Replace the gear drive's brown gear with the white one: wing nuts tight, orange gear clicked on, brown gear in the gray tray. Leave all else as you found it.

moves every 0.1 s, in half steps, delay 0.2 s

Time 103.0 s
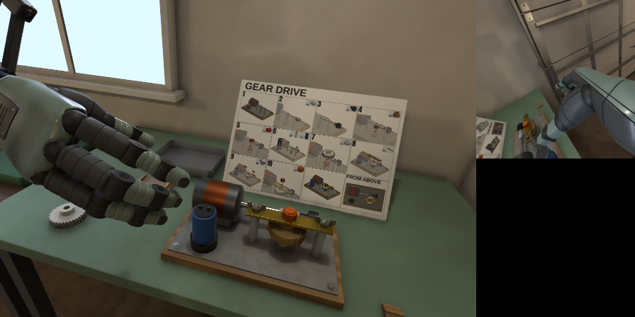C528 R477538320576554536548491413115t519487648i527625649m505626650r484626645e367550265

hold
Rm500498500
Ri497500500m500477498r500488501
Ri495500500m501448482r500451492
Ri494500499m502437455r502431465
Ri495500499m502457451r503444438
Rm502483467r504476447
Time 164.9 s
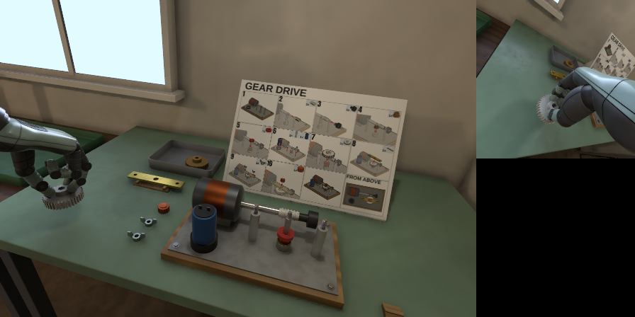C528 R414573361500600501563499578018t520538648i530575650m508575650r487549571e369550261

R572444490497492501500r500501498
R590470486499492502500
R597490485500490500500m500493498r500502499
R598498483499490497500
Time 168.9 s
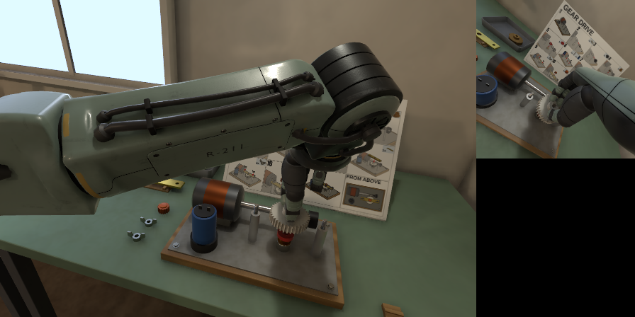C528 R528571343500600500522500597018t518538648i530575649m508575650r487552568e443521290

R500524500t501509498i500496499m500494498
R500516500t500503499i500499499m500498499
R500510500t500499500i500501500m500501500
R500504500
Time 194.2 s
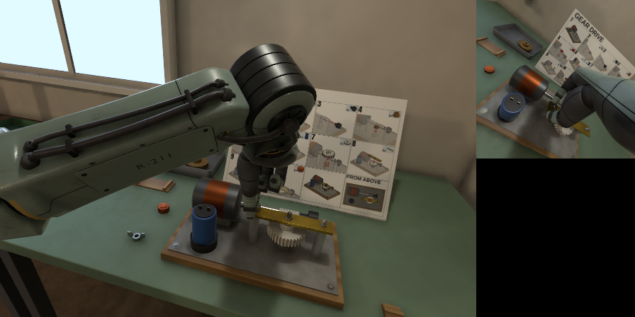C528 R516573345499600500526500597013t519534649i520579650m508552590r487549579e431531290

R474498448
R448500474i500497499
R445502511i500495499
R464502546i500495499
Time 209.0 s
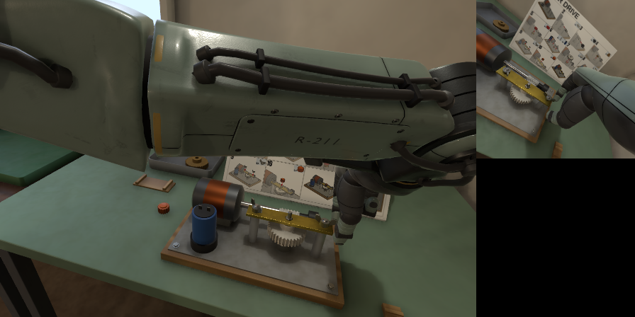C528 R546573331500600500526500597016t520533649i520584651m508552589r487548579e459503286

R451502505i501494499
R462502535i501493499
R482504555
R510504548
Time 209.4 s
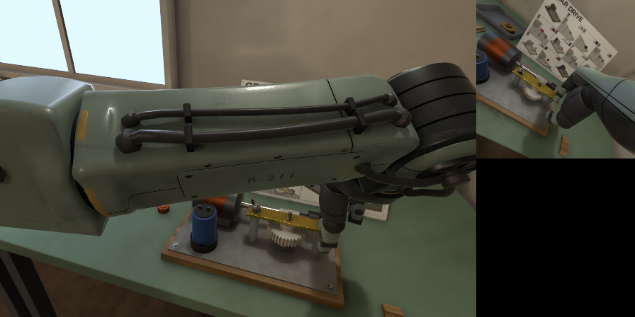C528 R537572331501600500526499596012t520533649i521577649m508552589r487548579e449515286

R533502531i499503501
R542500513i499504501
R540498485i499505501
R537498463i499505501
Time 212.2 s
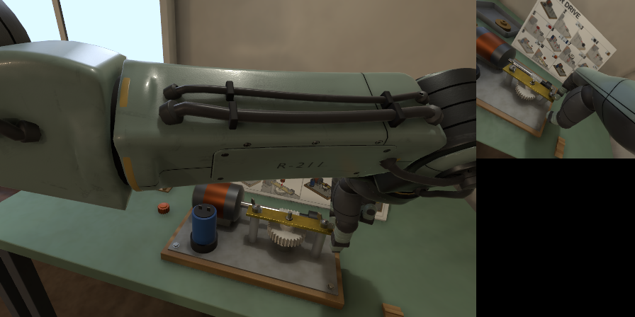C528 R544573330501600501527499596017t520533649i519587651m508552589r487548579e456507285

Ri503478495
Ri503478495
Ri504477495
Ri504477494
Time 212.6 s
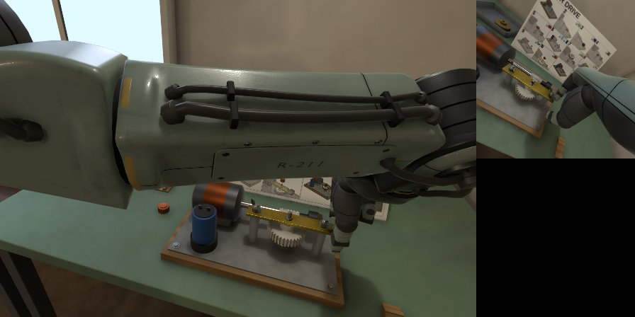C528 R544573331501600500527499596016t520533649i520584651m508552589r487548579e456507286

Ri504477494
Ri504476494
Ri504476493
Ri504476493
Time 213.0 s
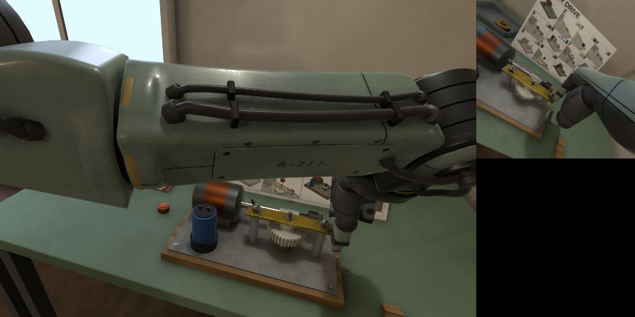C528 R544573331501600501527499596015t520533649i520582651m508552589r487548579e456507286

R492500488i504475493
R499496497
R508488512
R502480518500498500500i504479493
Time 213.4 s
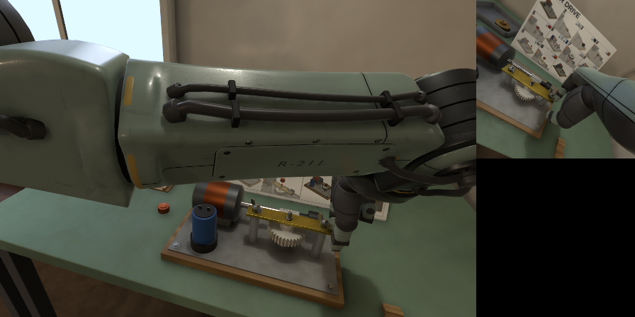C528 R545573332500600500527500596011t520533649i521575650m508552589r487548579e457505286

R486472514501498496500i503486494
R475472510503500492500i500500499
R473474509505500493500i497516505
R472476511504500495500t500501500i497518506
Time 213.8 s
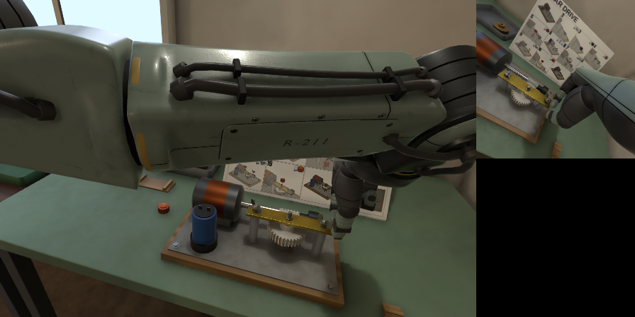C528 R544568334503600501526498596003t520534649i524558643m508552589r487548579e454509287

R465484515505500493500t500497500i497517504
R453494519508498490500t500495500i498512502
R443498522509498488500t500496500i499507501
R438498524509500488500
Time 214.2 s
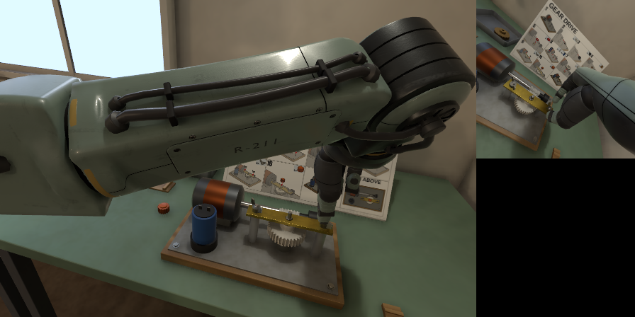C528 R535564338511599506525491596017t519530649i520581650m508552589r487548579e444521287

R426498528509500486500
R415500533510500485500
R407500538507500488500
R402500540505500491500
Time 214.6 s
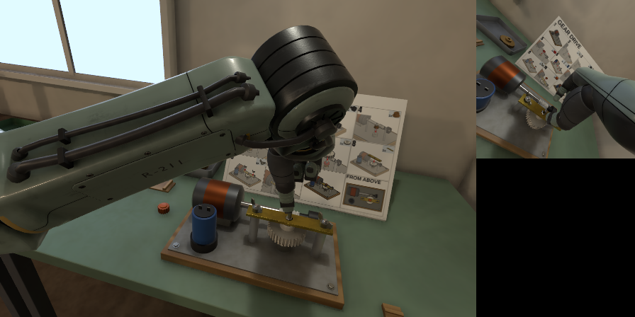C528 R521564344521597512524483595019t519529649i520583650m508552589r487548579e426535286

R399502542
R401502542501498503500
R403502543497498508500
R405504544493500512500
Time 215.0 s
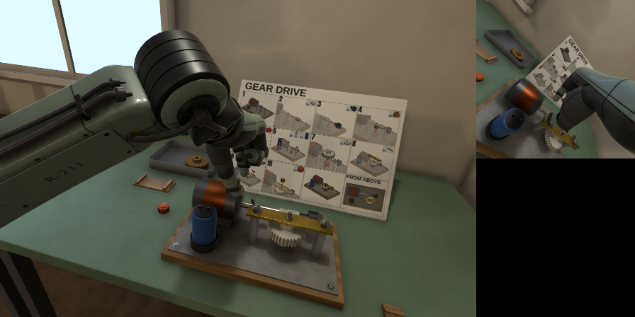C528 R499563354525596514524480595019t519529649i520583650m508552589r487548579e408544286

R404504546489500519500
R406506546487500523500
R414520543487500523500
R422538539487498523500
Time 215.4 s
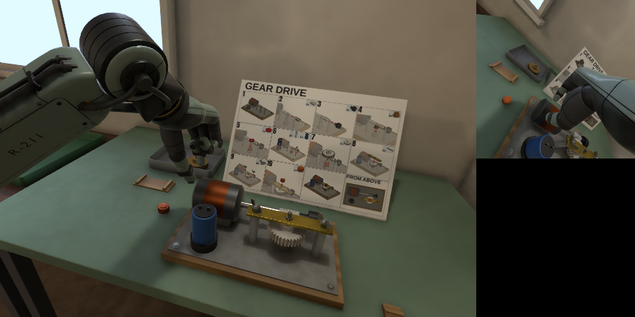C528 R475565365510599505526492596019t519529649i520583650m508552589r487548579e400546289

R445564527492498516500
R474588512497500508500
R490592503
R498578499
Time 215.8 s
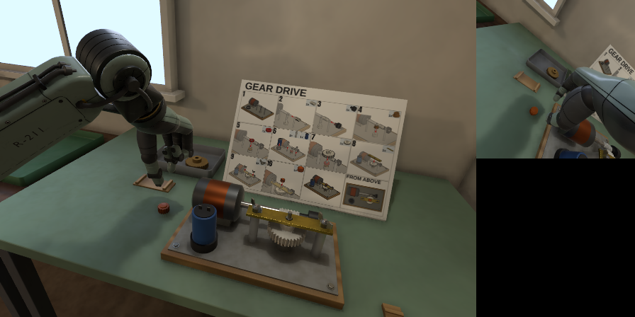C528 R464581369500600499526500597019t519529649i520583650m508552589r487548579e396547289

R501548498
R501518498500500500500
hold
hold
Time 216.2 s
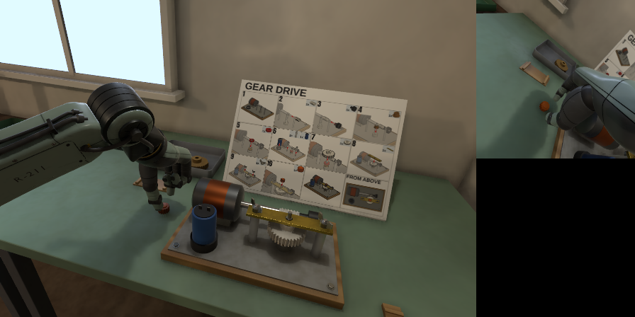C528 R464590369500600500526500597019t519529649i520583650m508552589r487548579e394548288

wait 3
R494512511
R487526519502500501500
R489530513
R494528504t500502500i500498500
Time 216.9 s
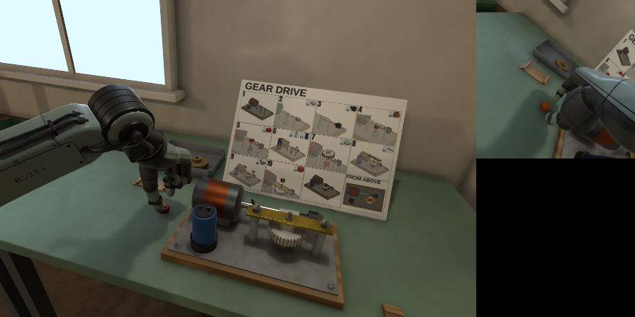C528 R463592371500600500526500597019t519529649i520583650m508552589r487548579e393548288

R499520502t500505500i500495500
R500512500t500505500i500494500
Rt500505500i501494500
R500502500t500504500i501494500
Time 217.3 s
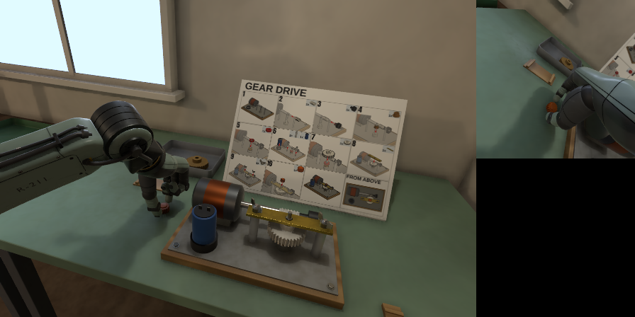C528 R462597372500600500526500597014t520532649i520580650m508552589r487548579e393548288

Rt500504500i501494500
Rt501507498i501491497m500500499r500500499
Rt502517495i503483494m500500496r500500497
Rt502525491i504476490r500500496
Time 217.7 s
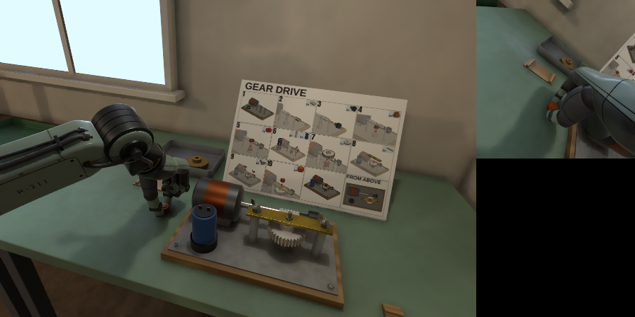C528 R462598372500600501526500597009t520535649i521575651m508552589r487548579e393548288

R500496500i504477491m500500496r500500496
R500474500t503525492i504476491m500500496r500500497
R500446500m500500496r500500497
R500420500m500500496r500501497
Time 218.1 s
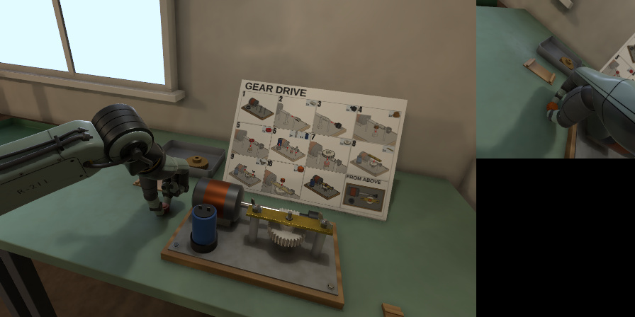C528 R462597372500600500526500597007t519537648i522574650m508553584r487548575e393548288

R501406498
R505402498m500500496r500501497
R515406495
R542428484m500501497r500501497
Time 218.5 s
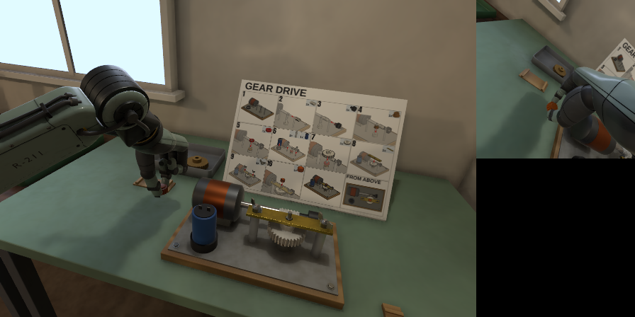C528 R463579372501600501526499597007t519537648i522573650m508553580r487549571e396547290

R571452471
R586476464
R593492462t504525492r500501499
R594498460
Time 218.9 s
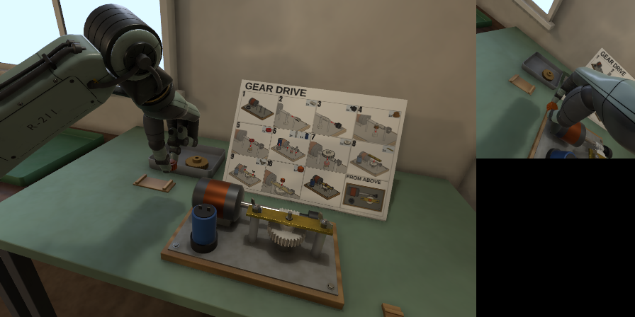C528 R474564367500600501526499597008t519537648i522573650m508554576r487550568e407543293

R591498461
R589500460
R592500459
R592498459
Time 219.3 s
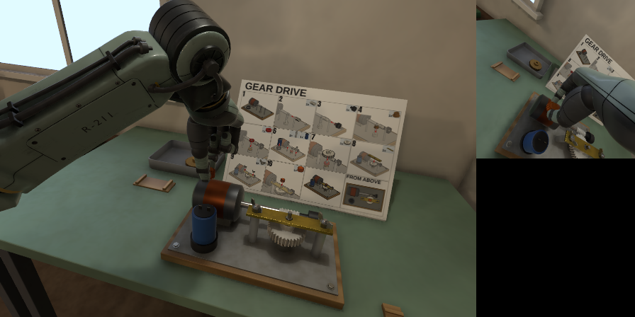C528 R494564358499600501526500597008t519537648i522574650m508554576r487551567e421537293

R591498461
R591500461t505525492
R587502462
R566514471
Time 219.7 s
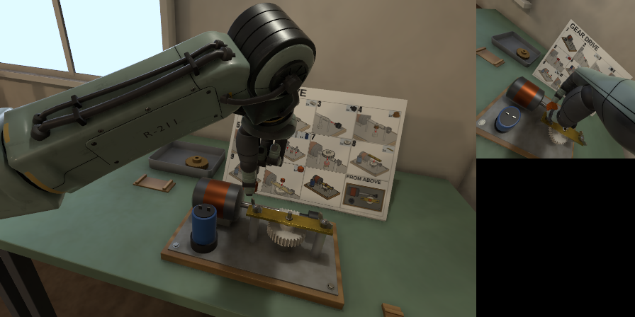C528 R515564349499600501526500597008t519537648i522574650m508554576r487551567e436527292

R541526481
R518520492
hold
hold
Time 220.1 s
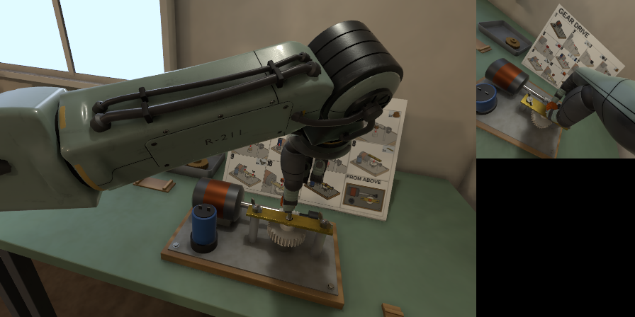C528 R528568343499600501526500597008t521537648i522574650m508554576r487551567e443521290

hold
hold
R501508503498500499500
R503514503
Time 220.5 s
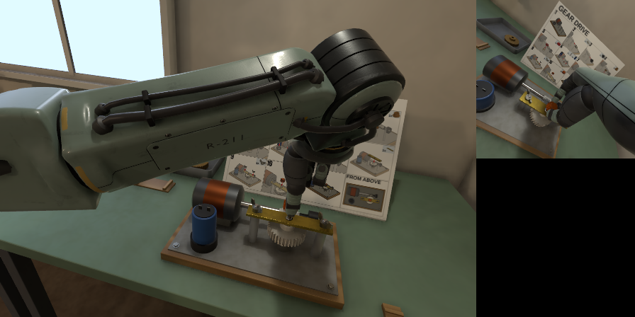C528 R528568343500600501526500597008t521537648i522574650m508554576r487551567e443521290

R501516503
R500518500
R498520499
R498526499
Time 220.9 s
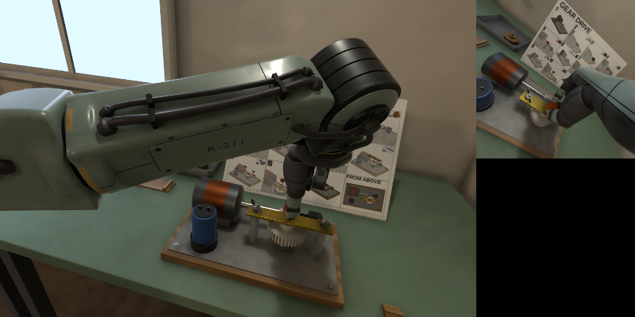C528 R529571344500600500526500597008t521537648i522574650m508554576r487551567e443521291

R502514501
R500506500
hold
hold
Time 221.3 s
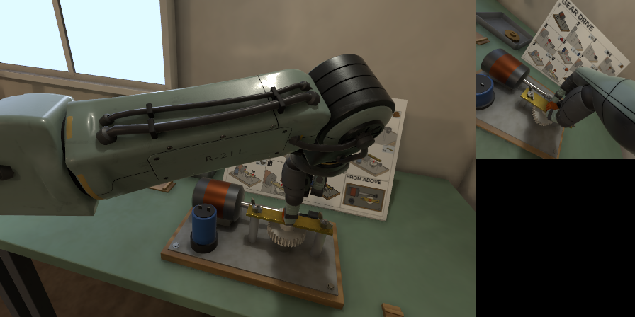C528 R529573343500600500526500597008t521537649i522573650m508554576r487551567e443521291

R500504500t502513496i501488496
Rt500501500i500500501
R500502500t500499500i500501500
R500500500
Rt500499500i500500499
R500494500i500501500
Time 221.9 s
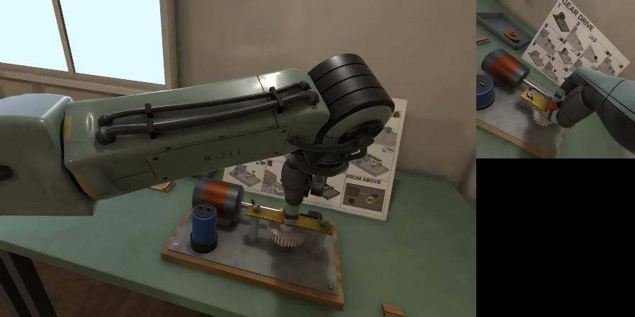C528 R529573344500600500526500597011t521534649i522575650m508554576r487551567e443521291

R500470500t500496500i499505500m500500501r500500501
R500444496501500498500t499492500i498510500m500499506r500498506
R498432476503500492500t499494500i498508500m500500507
R496436454506500485500i499504500m500500507r500499507
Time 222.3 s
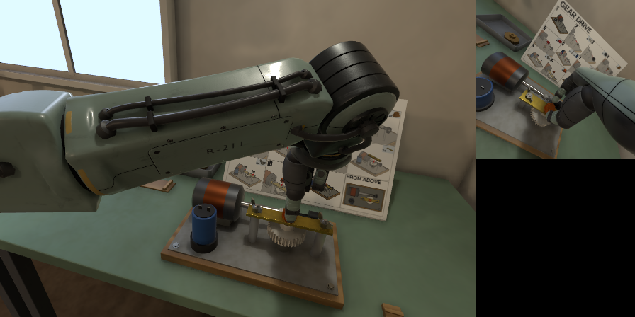C528 R529565343502600500526499597020t520528649i521583650m508553580r487550571e443521291

R495444434506500479500m500500507r500499506
R494452423506500477500m500500503r500499505
R493456421506500477500t500501500m499500503r500499503
R494460425506500477500
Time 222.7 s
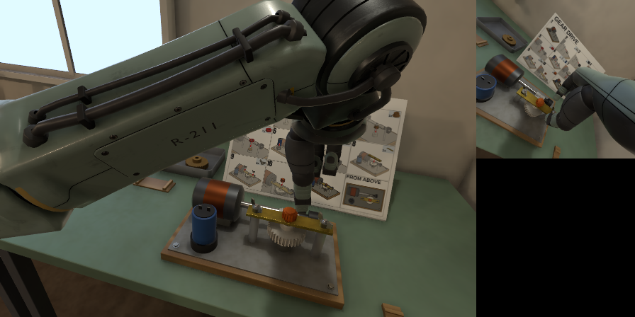C528 R528554330517598505525491596023t520527649i520585650m508553587r487549578e436528283

R495466434506500479500m500500502r500500501
R496474447504500484500
R500486472501500492500m500500501
R500496494
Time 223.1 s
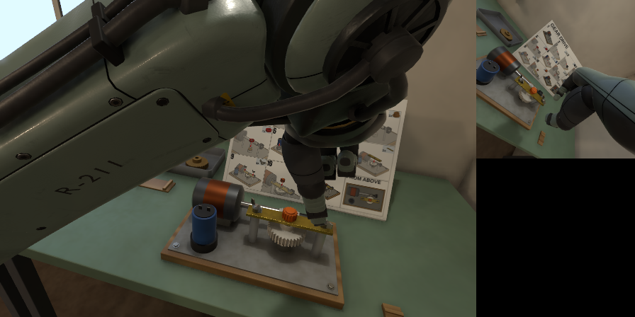C528 R528545315533594509524483596022t520528649i520585650m508553589r487548580e430534276

hold
R500500500
hold
hold
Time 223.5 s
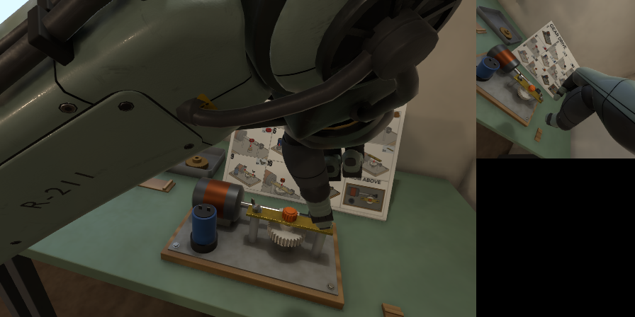C528 R528545315533594509523483596022t520528649i520585650m508552589r487548580e430534275

hold
hold
hold
hold
hold
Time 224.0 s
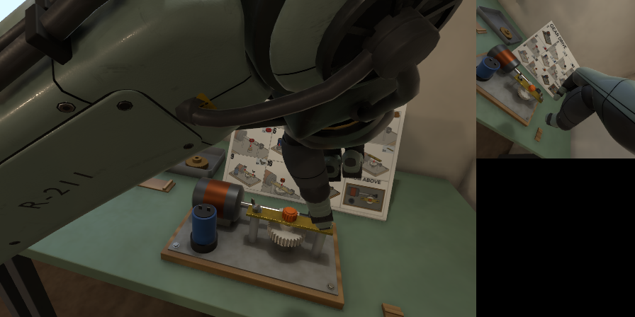C528 R528545315533594509523483596022t520528649i520585650m508553589r487548580e430534275

hold
hold
hold
hold
